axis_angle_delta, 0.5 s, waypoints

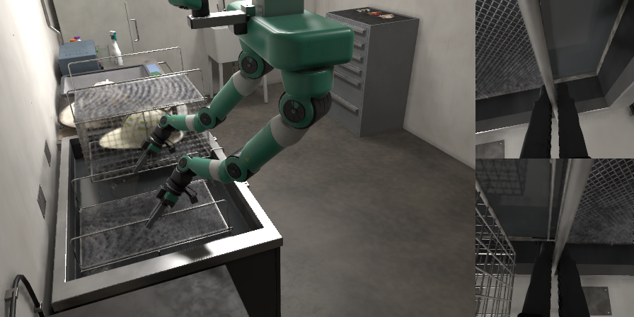R 461 -483 830, 68 11 -72, -9 99 6, 6. L 429 -98 829, 68 14 -72, -9 99 11, 6. Base. Camera 361 1061 1686, -19 -85 -49, -97 24 -6

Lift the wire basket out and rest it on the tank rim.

right position: 0.1 0.0 10.1; rotation: 0.04 -0.78 0.62 0.3; gripper: 0.0
left position: 0.1 -0.3 10.1; rotation: -0.45 -0.70 0.56 0.3; gripper: 0.0
base: 0.0 0.0 0.0
